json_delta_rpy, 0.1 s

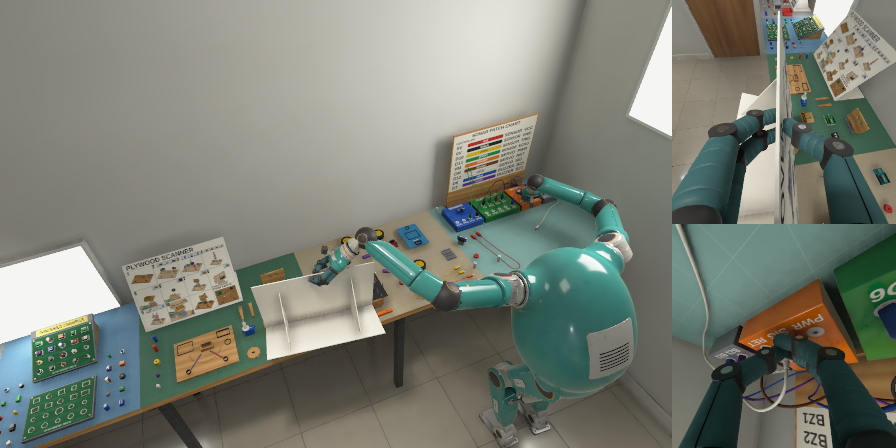R 661 -380 876, 42 -39 -82, 57 82 -9, 0, tips 0 -4 142, 12 -3 143, -12 14 148. L 286 850 1216, 15 77 -62, 98 -18 2, 0, tips 0 5 145, 12 -11 145, -12 -6 145. Base. Camera -691 1020 2305, 73 -20 -66, -33 -94 -8

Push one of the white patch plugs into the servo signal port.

{"right": {"position": {"x": 0.5, "y": -0.8, "z": 2.3}, "thumb": {"thumb_x": 0.0, "thumb_y": -1.3, "thumb_z": 1.2}, "index": {"index_x": 0.0, "index_y": 2.2, "index_z": 0.1}, "middle": {"middle_x": 0.0, "middle_y": 2.2, "middle_z": 0.2}}}
